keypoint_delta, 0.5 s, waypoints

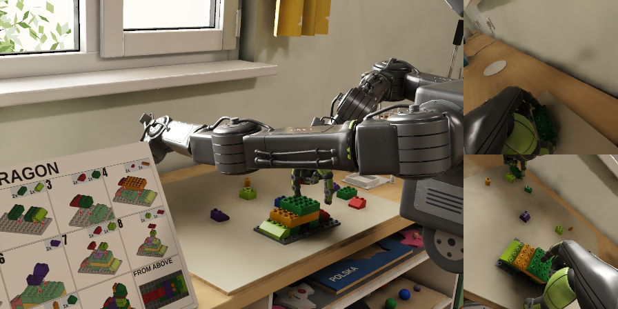R 201 451 1249, 9 99 -9, -66 13 74, 47, tips 15 4 124, 15 90 126, 6 44 74, -10 40 66, -21 39 59. L -253 529 1350, -14 94 32, 91 0 41, 39, tips 15 -10 124, 15 -84 125, 6 -44 72, -10 -40 63, -21 -39 57. Base. Camera 558, 2 28 96, 100 -6 0

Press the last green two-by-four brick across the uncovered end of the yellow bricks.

R525499575487503514510497488t500511500i500486500m500500500r500500500l500500500 L547455485504500491525500517t501488499i501511499m500500495r500500495l501500496 B500500500
